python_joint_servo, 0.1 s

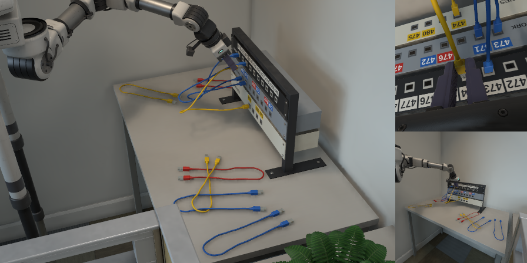R joints -53 102 95 101 105 61 128, 872 14 257, 54 -3 -84, 6 100 0, 12. Torso joints 680. Base. Camera 298 -1448 1111, 23 78 -58, 95 -31 -4
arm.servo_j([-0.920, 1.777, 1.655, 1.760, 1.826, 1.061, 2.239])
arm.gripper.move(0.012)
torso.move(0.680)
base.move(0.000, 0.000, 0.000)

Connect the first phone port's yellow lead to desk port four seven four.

arm.servo_j([-0.874, 1.758, 1.677, 1.686, 1.837, 1.054, 2.240])
arm.gripper.move(0.000)
